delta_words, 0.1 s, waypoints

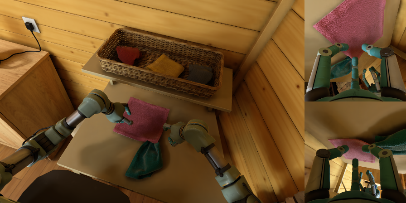R 146 769 413, -23 87 44, -88 1 -48, 38, tips 0 -27 146, 23 14 147, -24 14 147. L -69 768 484, 47 85 23, 20 -36 91, 38, tips 0 27 146, 23 -14 146, -23 -13 146. Base. Camera 874, 6 79 61, 100 -7 0

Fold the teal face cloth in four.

R right 3 up 3 near 10 tipnear 3 cw 4 tipleft 4 close 1t500501499i500500500m500500499 L right 3 up 3 near 9 tipnear 1 open 1t500500500i500500500m500500500 B500500500
